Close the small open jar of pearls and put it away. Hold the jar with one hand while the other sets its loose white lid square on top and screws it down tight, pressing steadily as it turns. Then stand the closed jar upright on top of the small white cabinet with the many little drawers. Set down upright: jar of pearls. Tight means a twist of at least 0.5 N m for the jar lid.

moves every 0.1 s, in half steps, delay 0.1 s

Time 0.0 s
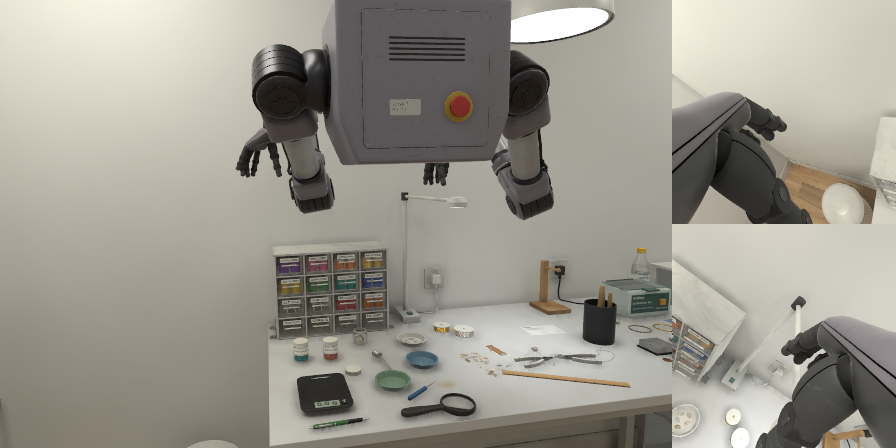C507 R577508578500600500485500599096t515488623i526605624m505606625r484606622l460602603e619517513 L445498576500600503583502444096t515512623i526395624m505394625r484394622l460398603e485510511

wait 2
Lr501511501l500502501
Lr504542494l505524507
Lr505563467l511553495
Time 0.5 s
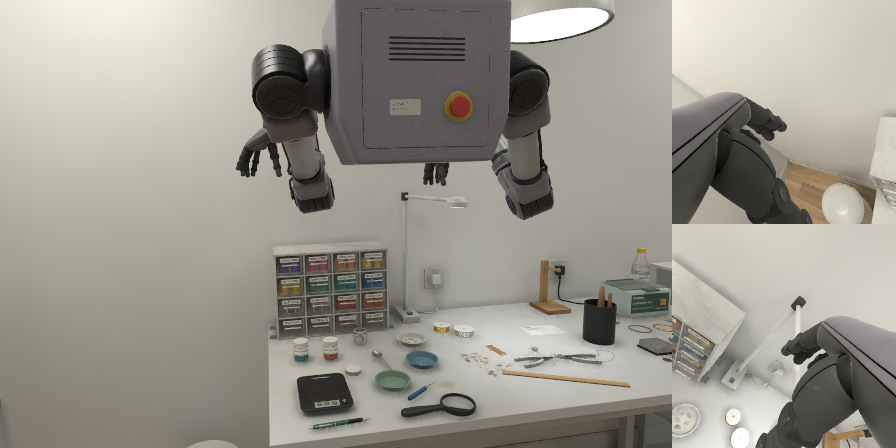C507 R577508578500600500485500599096t515488623i526605624m505606625r484606622l460602603e619517513 L445498576500600503583502444096t515512623i526395624m505394625r484396622l460399603e485510511

Lr503550447l512560467
Lr501521458l507537454
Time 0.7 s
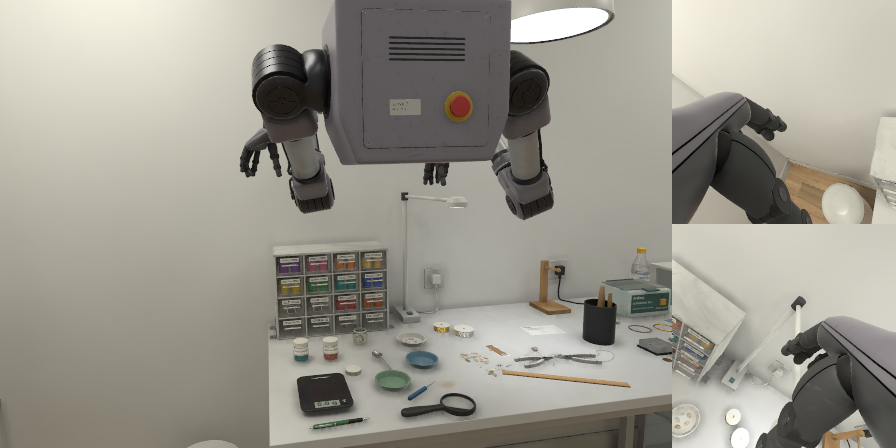C507 R577508578500600500485500599096t515488623i526605624m505606625r484606622l460602603e619517513 L445498576499600503583502444096t515512623i526395624m505394625r488439613l466426609e485510511

Lr500503480l501509467
Lr500501494l499498485
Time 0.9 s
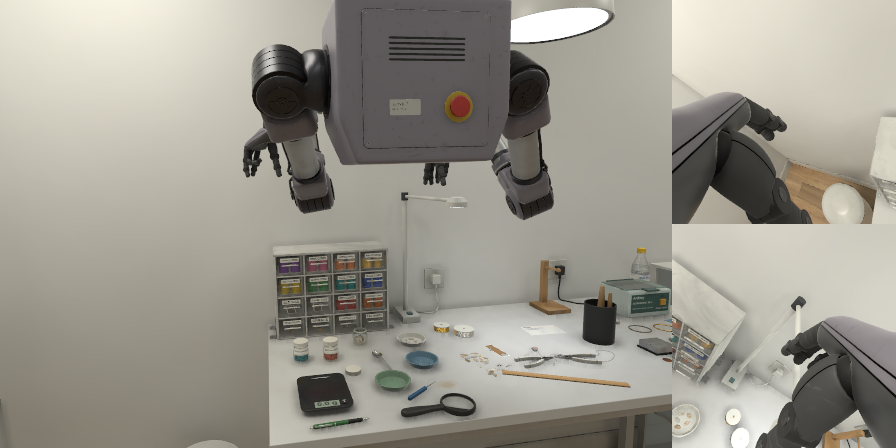C507 R577508578500600500485500599096t515488623i526605624m505606625r484606622l460602603e619517513 L445498576499600503583502444096t515512623i526395624m505394625r489461574l474464576e485510511

Lr500500495l500499494
hold
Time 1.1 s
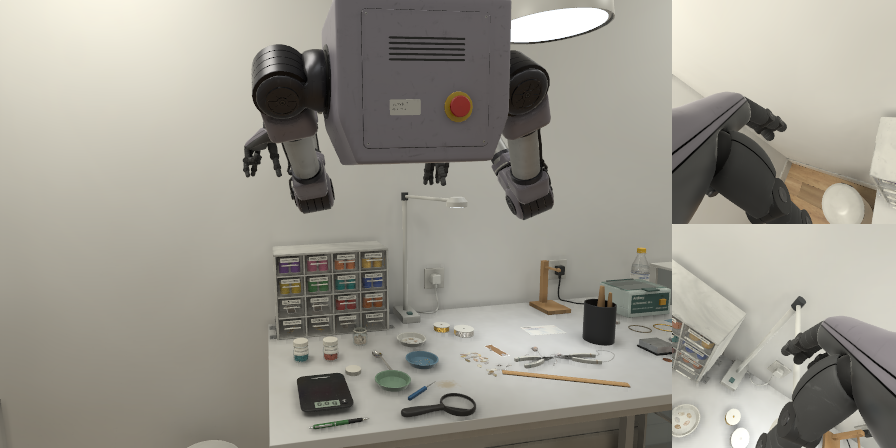C507 R577508578500600500485500599096t515488623i526605624m505606625r484606622l460602603e619517513 L445498576499600503583502444096t515512623i526395624m505394625r489461570l473462563e485510511

Rr501490501l500498501 Lr500499498
Rr504458494l505476507 Ll500500499
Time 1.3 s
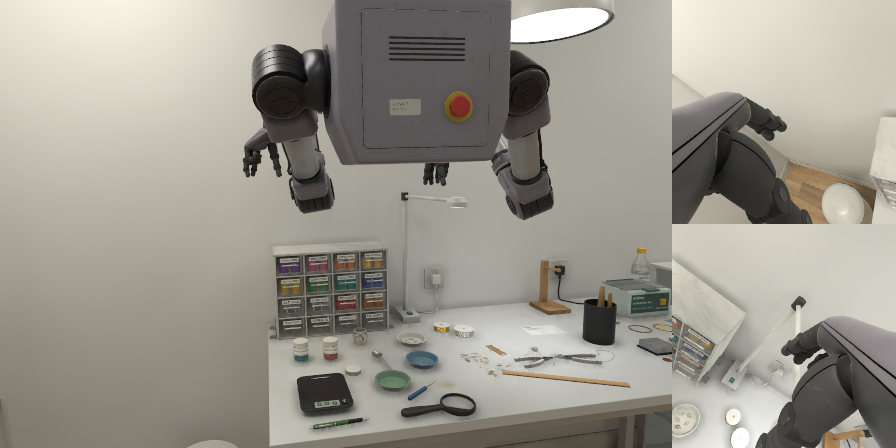C507 R577508578500600500485500599096t515488623i526605624m505606625r484606622l460602603e619517513 L445498576499600503583502444096t515512623i526395624m505394625r489460567l473462560e485510511

Rr505437467l511447495
Rr503450447l512440467
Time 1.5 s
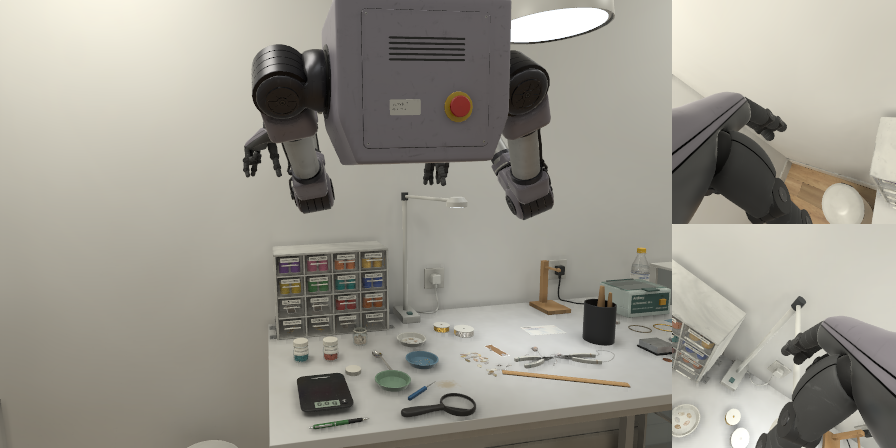C507 R577508578500600500485500599096t515488623i526605624m505606625r485589623l462595607e619517513 L445498576499600503583502444096t515512623i526395624m505394625r489460566l473462560e485510511

Rr501479458l507463454
Rr500497480l501491467
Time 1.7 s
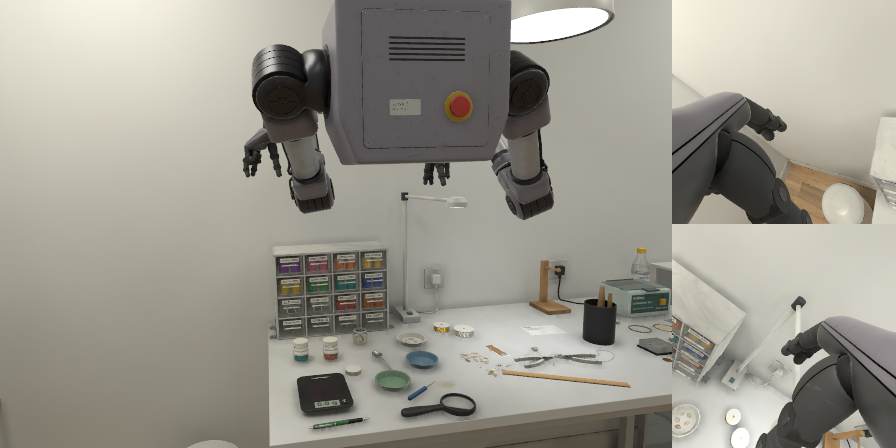C507 R577508578500600500485500599096t515488623i526605624m505606625r489542590l472547597e619517513 L445498576499600503583502444096t515512623i526395624m505394625r489460566l473462560e485510511

Rr500499493l499502485
Rr500500495l500501494
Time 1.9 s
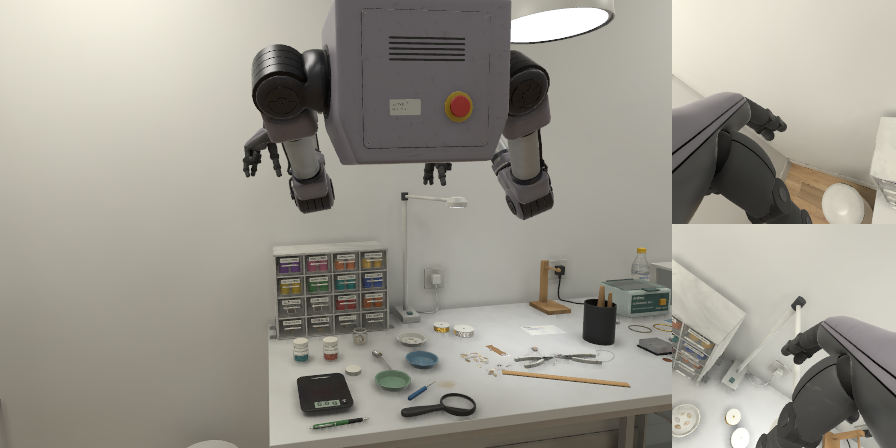C507 R577508578500600500485500599096t515488623i526605624m505606625r489540571l473537566e619517513 L445498576499600503583502444096t515512623i526395624m505394625r489460566l473462560e485510511

R495502487499506506500t500503501i500497501m500496500 L497508503502500502500t500497501i500503501m500504500
R489504467494516517500t500507501i499493501m500493500 L492520509505502507500t500493501i499507501m500507500
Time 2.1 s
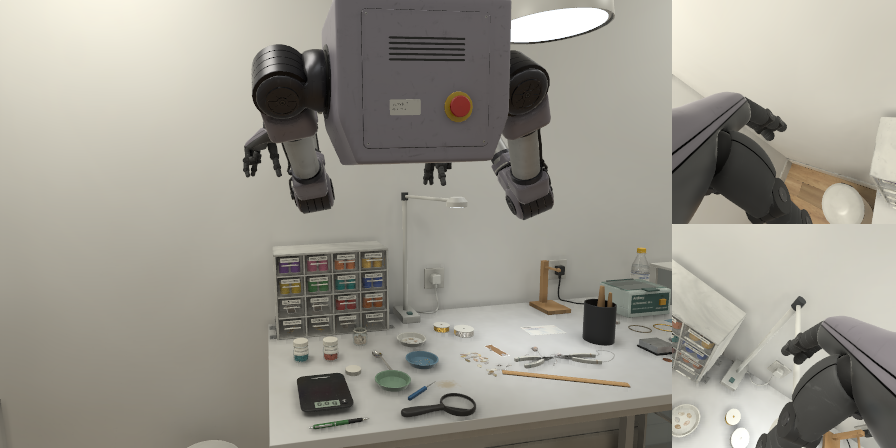C507 R577508578500600500485500599096t515488623i526605624m505606625r489539568l473538561e619517513 L445498576499600503583502444096t515512623i526395624m505394625r489460566l473462560e485510511

R483510445488528528500t500510501i499490501m500490500l500500499 L487534512506504509500t500490501i499510501m500510500
R480514430482538537500t500511500i499490500m500490500 L485542515508504512500t500489500i499510500m500510500
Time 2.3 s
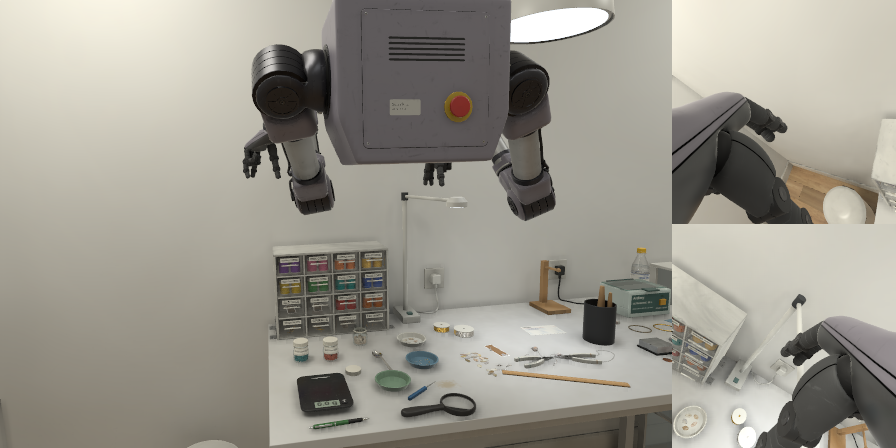C507 R575508575494600498490501600096t515491624i526602626m505602625r489540566l473538560e621518512 L444499577497600505582505444096t515509624i526398626m505398625r489460566l473462559e486512510

R481522426477546540500t500505500m500495500 L482550517511504515500t500490500i499509500m500511500
R486528432471548539500t500510501i500496500m500495500r500500499l500500499 L482558519513506517500t500499500i500499500m500501500
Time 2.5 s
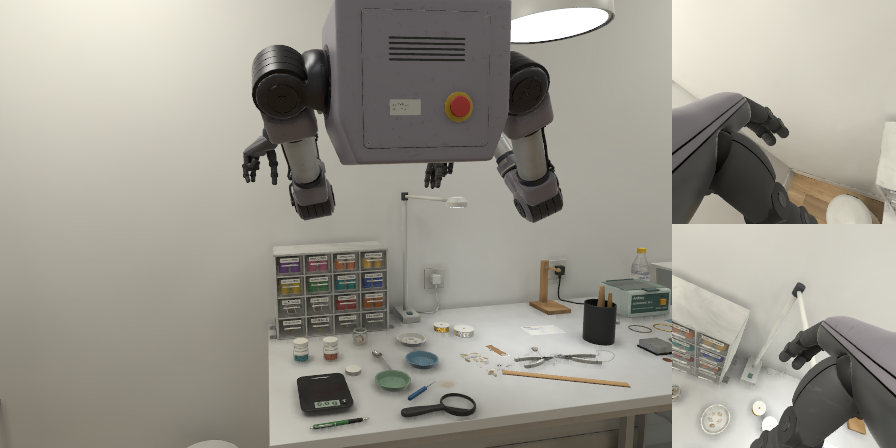C507 R572510567481598494503506600082t515498624i525594626m505596625r489540566l473538560e624518508 L442504579493599508581510443082t515502624i525406626m505404625r489460566l473462559e486515508

R490530439467550538500t500503500i500500499m500499500r500501500l500499500 L480564518514508519500t500488501i500505500m500506500r500500499l500500499
R497528448466552536500t500502500i500498500m500496500r500501500 L481564514516510522500t500497500i500501500m500502500r500499500l500501500
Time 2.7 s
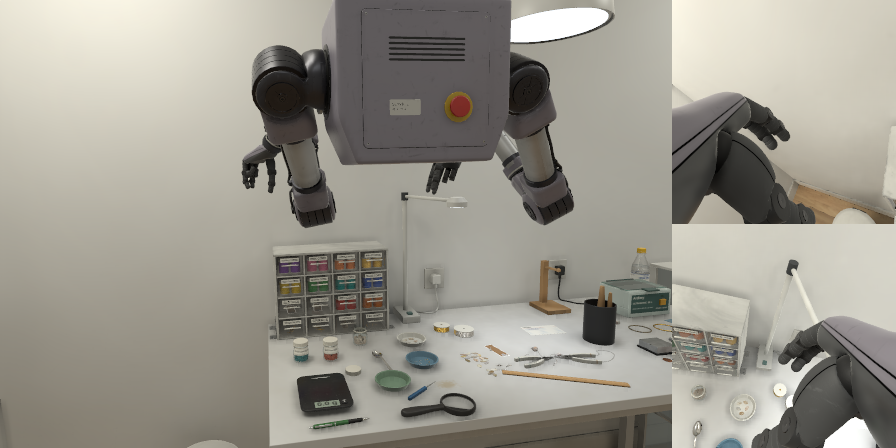C507 R570513559465593490520518596076t515502625i525591626m505593625r489540566l473538559e628519504 L440510581488598512579517442074t515498624i525409626m505409625r489460566l473462559e486519503

R501530457463554531500t500510500i500494501m500494500r500500499l500500499 L483566511515512524500t500496500i500503500m500505500r500500501
R504530464463552529500t500500499i500498500m500499500r500499500l500501500 L486564507516514522500t500502500i500499500m500501500r500500501l500500501
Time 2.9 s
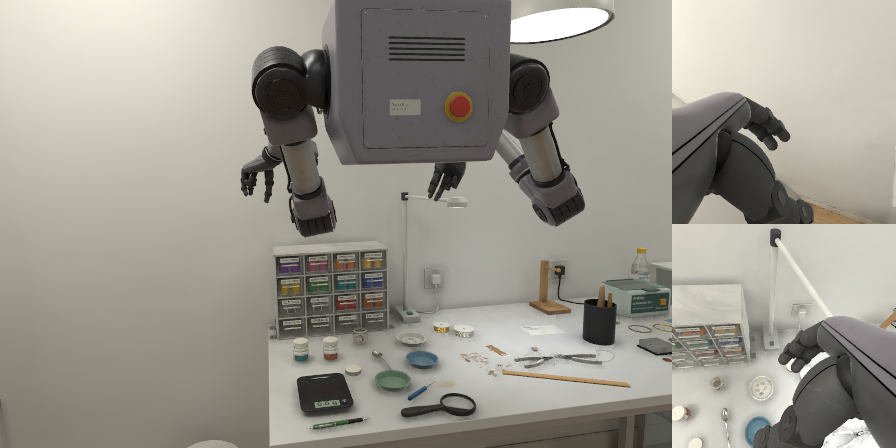C507 R569515554451586487534533588072t515504625i525591625m505592625r489541566l473537559e632519499 L437516583480596518575527440066t515492625i524411626m505411625r489460566l473462559e486524497

R504530470461554529500t500498500m500499500 L489564506516514522500t500488499i500506500m500507499r500500498l500499499
R508530473462554527500m500501500r500500501l500500501 L494562501516516522500t500500499i500500499m500501500r500500499l500499500
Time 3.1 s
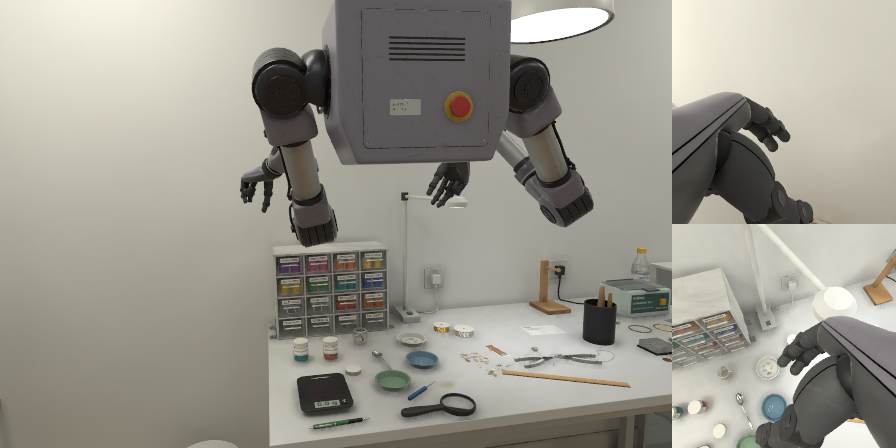C507 R569518550440579487546548575063t515510625i524587626m505588625r489540565l473537559e634519496 L435523584474593524570536438066t515493625i524411626m505413625r489460567l473463560e486529491

R508528481462554523500 L497558497514518521500i500502499
R512530484461556520500 L499556494514520521500t500506500r500500501
